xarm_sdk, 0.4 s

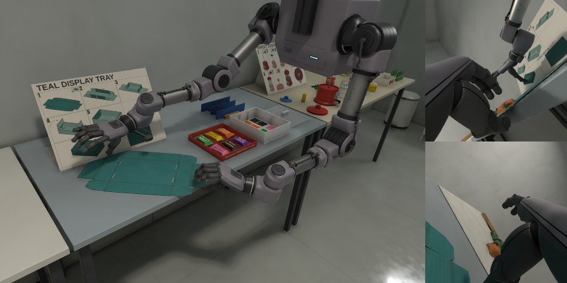R 817 -159 844, 72 -4 -69, 61 52 60, 96, tips 15 -37 107, 29 132 104, 5 133 105, -19 133 102, -45 125 82. L 540 61 777, 69 -53 -49, -32 39 -86, 39, tips 15 -21 124, 23 -74 125, 5 -75 125, -13 -74 122, -34 -74 110. Base. Camera 997 718 1378, -52 -70 -49, -82 57 6
right.set_servo_cartesian([817.4, -158.7, 843.7, 139.1, 23.3, 111.5])
right.set_gripper_position(850)
right.move_thumb(15.3, -37.3, 107.2)
right.move_index(29.0, 132.3, 104.5)
right.move_middle(5.0, 133.2, 105.0)
right.move_ring(-18.9, 132.9, 102.2)
right.move_little(-45.0, 125.0, 81.8)
left.set_servo_cartesian([539.6, 61.1, 776.6, -119.7, 6.0, -130.8])
left.set_gripper_position(341)
left.move_thumb(15.3, -20.9, 124.5)
left.move_index(22.9, -74.0, 125.3)
left.move_middle(5.0, -74.7, 125.1)
left.move_ring(-13.2, -73.9, 121.8)
left.move_little(-33.7, -74.0, 109.5)
base.move(0.0, 0.0, 0.0)

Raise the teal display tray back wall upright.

right.set_servo_cartesian([829.5, -214.9, 841.1, 140.3, 25.2, 110.8])
right.move_thumb(15.4, -38.2, 106.7)
right.move_index(28.5, 132.0, 105.1)
right.move_ring(-19.1, 132.9, 102.1)
right.move_little(-45.1, 125.1, 81.9)
left.set_servo_cartesian([540.3, 56.5, 799.6, -119.5, 6.3, -130.9])
left.move_thumb(14.9, -20.2, 124.3)
left.move_index(23.0, -73.8, 125.3)
left.move_middle(5.0, -73.2, 124.9)
left.move_ring(-13.3, -73.8, 121.8)
left.move_little(-33.7, -74.6, 109.5)
base.move(0.0, 0.1, 0.0)
